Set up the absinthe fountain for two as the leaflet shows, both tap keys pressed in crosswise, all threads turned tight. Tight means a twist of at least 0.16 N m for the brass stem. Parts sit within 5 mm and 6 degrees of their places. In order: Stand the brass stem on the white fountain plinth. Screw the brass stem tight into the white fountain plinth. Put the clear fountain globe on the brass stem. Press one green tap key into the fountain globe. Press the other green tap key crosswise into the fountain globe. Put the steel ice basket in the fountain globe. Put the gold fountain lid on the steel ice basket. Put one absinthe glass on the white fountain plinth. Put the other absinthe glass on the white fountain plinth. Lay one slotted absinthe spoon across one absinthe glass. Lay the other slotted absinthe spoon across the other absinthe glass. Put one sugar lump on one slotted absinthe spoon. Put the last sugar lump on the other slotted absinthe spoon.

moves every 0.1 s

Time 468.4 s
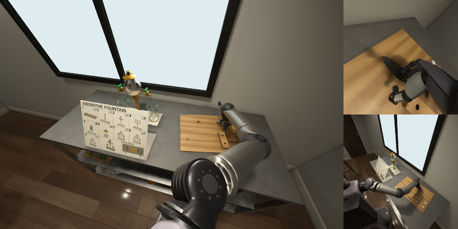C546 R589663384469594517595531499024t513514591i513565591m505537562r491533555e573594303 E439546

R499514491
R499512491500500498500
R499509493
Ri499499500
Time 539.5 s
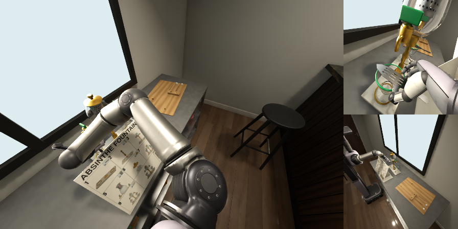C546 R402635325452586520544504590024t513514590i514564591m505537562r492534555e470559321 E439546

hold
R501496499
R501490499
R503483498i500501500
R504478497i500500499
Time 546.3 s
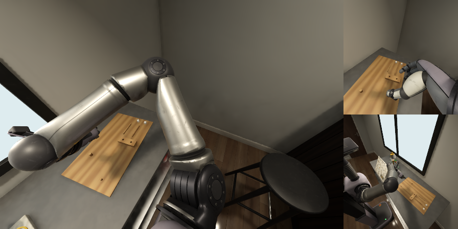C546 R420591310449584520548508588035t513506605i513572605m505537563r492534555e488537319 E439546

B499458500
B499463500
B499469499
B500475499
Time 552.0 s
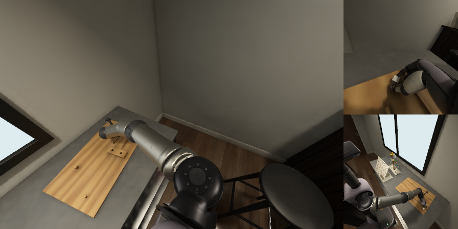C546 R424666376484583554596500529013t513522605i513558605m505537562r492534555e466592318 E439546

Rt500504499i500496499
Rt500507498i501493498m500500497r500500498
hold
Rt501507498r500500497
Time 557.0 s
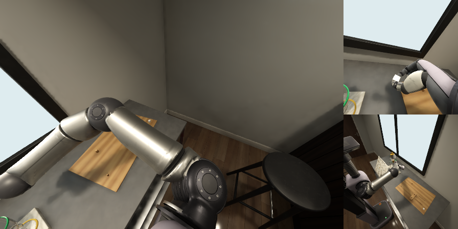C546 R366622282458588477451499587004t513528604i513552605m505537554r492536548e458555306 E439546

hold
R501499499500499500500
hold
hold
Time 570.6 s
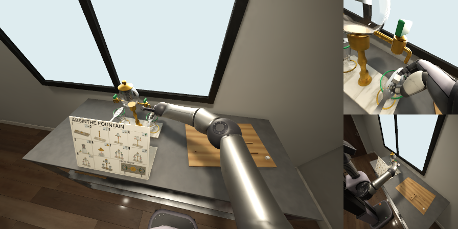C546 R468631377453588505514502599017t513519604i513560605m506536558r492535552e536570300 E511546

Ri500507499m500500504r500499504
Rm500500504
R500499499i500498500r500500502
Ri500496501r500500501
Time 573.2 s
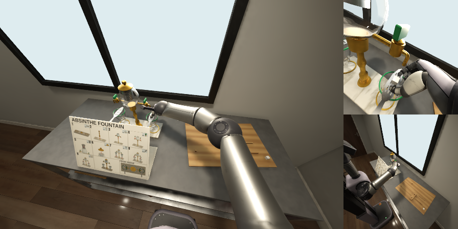C546 R468630377453588505514502599018t513518604i513560605m506536562r492534555e536569300 E511546

hold
R499499499
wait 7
R500500499
R500501499
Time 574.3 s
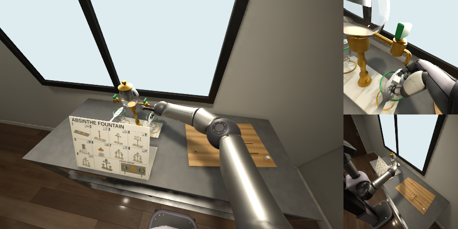C546 R468630377453588505514502599018t513518604i513560605m506536562r492534555e536570300 E511546

R500502499
hold
hold
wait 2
R500499497i500501500
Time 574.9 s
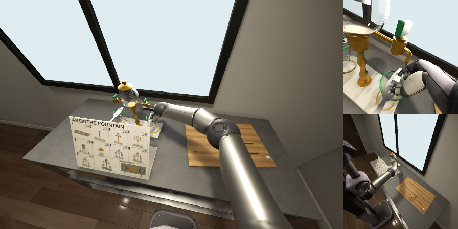C546 R468631377453588505514502599018t513518604i513560605m506536562r492534555e536570300 E511546

hold
R500499496
R499499496
R499500496
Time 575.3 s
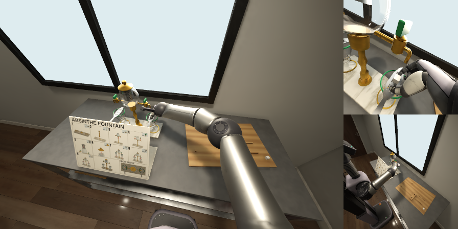C546 R468631376453588505514502599018t513518604i513561606m506536562r492534555e537569300 E511546

hold
hold
Ri500499500
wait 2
Ri499499500
hold
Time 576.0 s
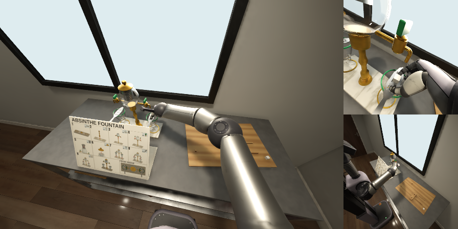C546 R468631376453588505514502599018t513518604i513560606m506536562r492534555e537569300 E511546

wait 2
R500499499
R500498499
R500497499i500500499
Rt500496500i500504499
R499497501t500495500i500506500
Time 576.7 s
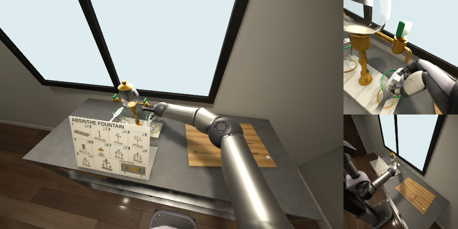C546 R468630376453588505514502599018t513518604i512561605m506536562r492534555e537569300 E511546

R499498502
R499499503
R500499503
R500500502
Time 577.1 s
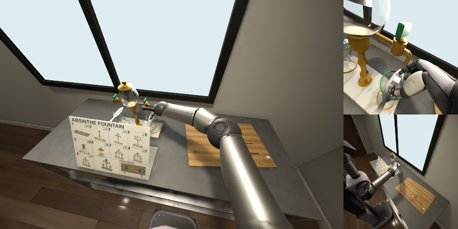C546 R468630377453588505514502599025t513513604i512566605m506536562r492534555e536569300 E511546

hold
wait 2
R500500499
R500501499
R500502499
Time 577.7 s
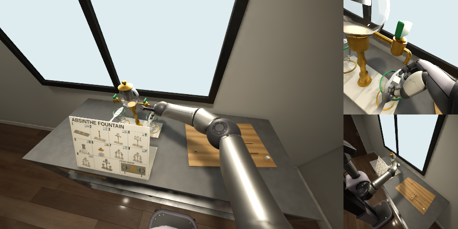C546 R468631377453588505514502599025t513513604i512566605m506536562r492534555e536570300 E511546

hold
hold
R499501498
hold
R499500497
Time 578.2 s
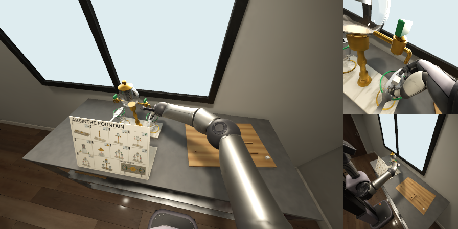C546 R468631377453588505514501599025t513513604i512566605m506536562r492534555e536570300 E511546

R499500496i500499500
hold
R500500496
R500500496
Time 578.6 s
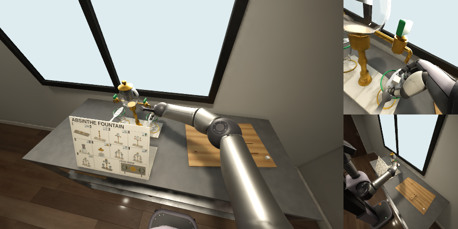C546 R468631376453588505514501599026t513513604i513566605m506536562r492534555e537569300 E511546

Ri500498500
R499500497
hold
hold
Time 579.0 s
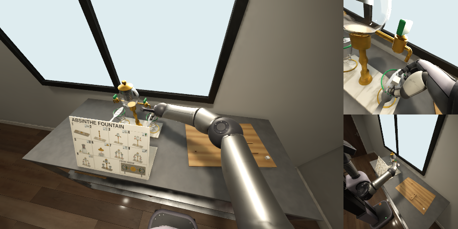C546 R468631376453588505514501599025t513513604i513565605m506536562r492534555e537569300 E511546

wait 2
R500500500
R500500501
R500500502i500501500
Ri500501500
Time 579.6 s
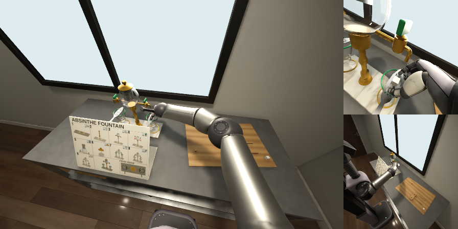C546 R468631376453588505514502599024t513513604i513564605m506536562r492534555e537569300 E511546

hold
Ri500502500
R499500500
hold
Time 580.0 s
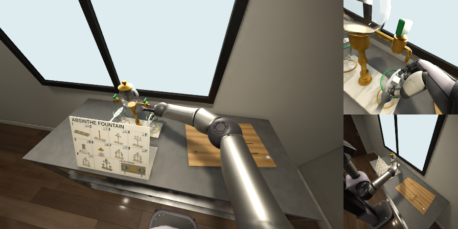C546 R468631376453588505514502599025t513513604i513565605m506536562r492534555e537569300 E511546

hold
Ri499501500
hold
hold
R500500500
R500500501
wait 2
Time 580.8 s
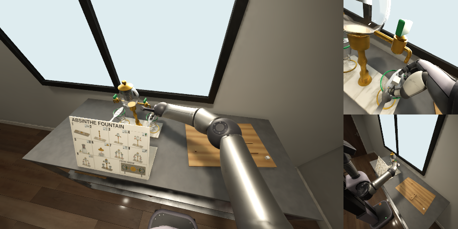C546 R468631377453588505514501599025t513513604i512566605m506536562r492534555e536570300 E511546

R500499500i500501500
R500498499
R500497499
R500495499
R502491499
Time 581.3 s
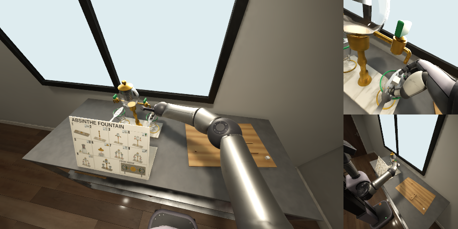C546 R468630377453588505514502599026t513513604i512566605m506536562r492534555e537569300 E511546

R505487498i500499500
R507484498
R508483498
R507487499
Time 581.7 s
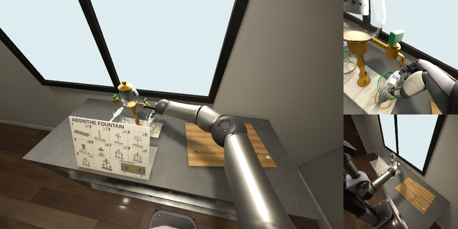C546 R470626377453588505514502599025t513513604i512566605m506536562r492534555e539566299 E511546

hold
R501496499
hold
hold
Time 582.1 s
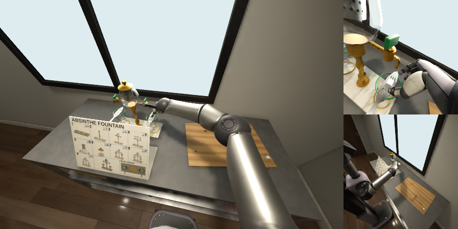C546 R471625376453588505514502599025t513513604i512565605m506536562r492534555e540565299 E511546

hold
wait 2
R510502497500501501500t500503500i500497500
R522504495499502503500t500505500i501495500m500500498r500500498
R538507492498503505500t500502500i500498500m499500500r500499500
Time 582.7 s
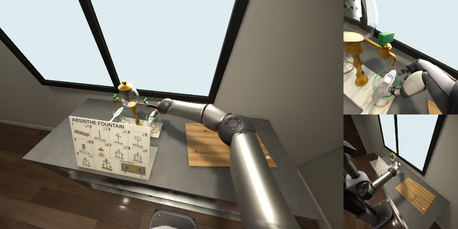C546 R474625376452588505515502599022t513515604i513563605m506536562r492534555e543565299 E511546

R548509489498503506500r500500501
R551510488498504506500m500500501r500500501
R551510487499504505500i500501500
R555510486499506506500e550501485
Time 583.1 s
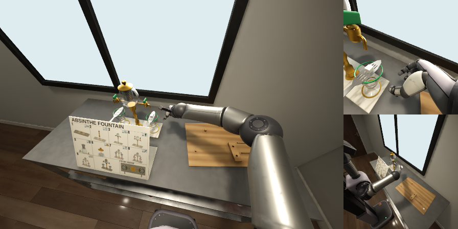C546 R489628373447585506519505598021t513515604i513563605m505536562r492534555e556563297 E511546

R560512484499507506500e553504481
R561513483499508506500e552506478
R557512483499508505500e547508477
R553511484499508504500e543510476
